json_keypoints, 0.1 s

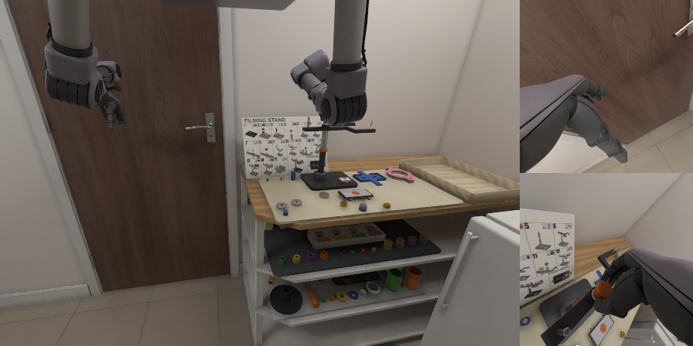R 452 -419 305, -1 0 -100, 45 -90 0, 34, tips 15 21 125, 23 71 126, 5 70 126, -12 43 56, -28 40 51. L 592 425 272, 0 0 -100, -100 0 0, 96, tips 15 12 123, 26 -105 124, 5 -106 125, -16 -106 122, -40 -102 103. Base. Camera -480 37 471, 91 -17 -38, -19 -98 1
{"right": {"points": [453.7, -419.0, 425.3, 440.4, -394.9, 305.4, 464.6, -443.5, 305.2], "thumb": [14.9, 21.0, 124.7], "index": [22.6, 70.5, 126.0], "middle": [5.0, 70.2, 125.5], "ring": [-11.8, 43.5, 55.6], "little": [-27.7, 40.1, 50.9]}, "left": {"points": [592.3, 424.8, 392.1, 534.2, 424.8, 272.1, 650.2, 424.8, 272.0], "thumb": [15.0, 12.0, 123.1], "index": [25.9, -105.4, 124.4], "middle": [5.0, -106.2, 125.3], "ring": [-16.1, -106.4, 121.7], "little": [-39.7, -102.0, 103.2]}, "base": [0.0, 0.0, 0.000]}

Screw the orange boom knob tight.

{"right": {"points": [453.7, -418.6, 426.3, 429.8, -401.4, 306.4, 476.9, -435.6, 306.2], "thumb": [14.9, 18.0, 124.7], "index": [22.6, 72.5, 126.0], "middle": [5.0, 74.2, 125.6], "ring": [-11.6, 43.6, 55.6], "little": [-27.3, 39.4, 51.4]}, "left": {"points": [592.3, 424.6, 392.1, 534.4, 424.5, 272.1, 650.4, 424.5, 272.2]}}
